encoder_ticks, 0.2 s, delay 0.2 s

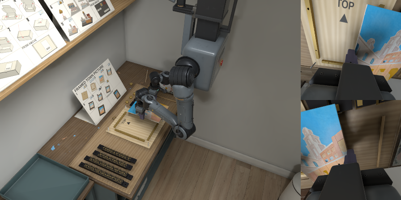R joints -9 6 -32 110 -4 -99 37, 313 -69 75, 0 -2 -100, 0 -100 2, 0. L joints -15 4 -19 114 -9 -99 29, 314 129 78, 0 0 -100, 0 -100 0, 0. Torso joints 556. Base. Camera -240 1229 1370, 30 -67 -68, -90 -43 2
1943,2117,1683,3295,2001,919,2466,0,1873,2097,1827,3349,1944,926,2374,0,556,0,0,2048

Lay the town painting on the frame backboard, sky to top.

2044,2051,1580,3177,2020,924,2543,0,1859,2035,2014,3352,1890,930,2230,0,557,0,0,2048
